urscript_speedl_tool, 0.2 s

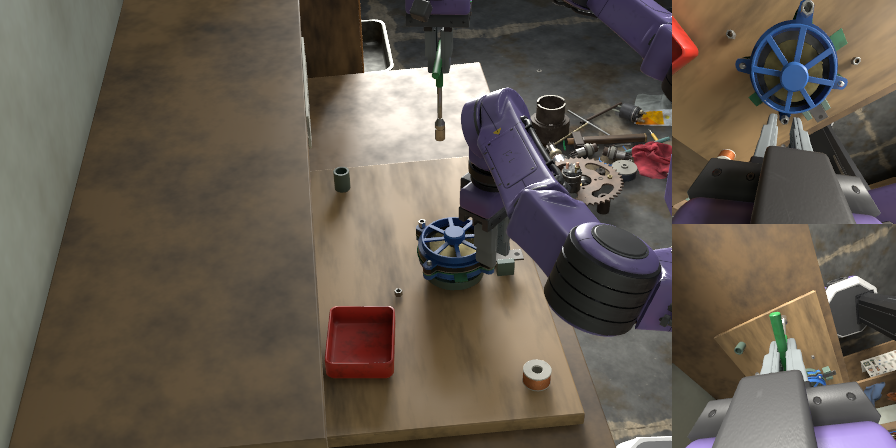R 106 767 1364, 0 100 0, 98 0 -18, 11. L 153 893 1049, 0 100 0, 68 0 73, 21. Base. Camera 982, -5 62 78, 100 7 0

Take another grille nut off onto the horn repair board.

speedl(in_tool([0.000, 0.000, 0.000, 0.00, 0.00, 0.00]), a=5) # right
rq_move(255) # right
speedl(in_tool([-0.003, 0.002, 0.002, -0.04, 0.02, 0.00]), a=5) # left
rq_move(255) # left
set_base([0.000, 0.000, 0.00])
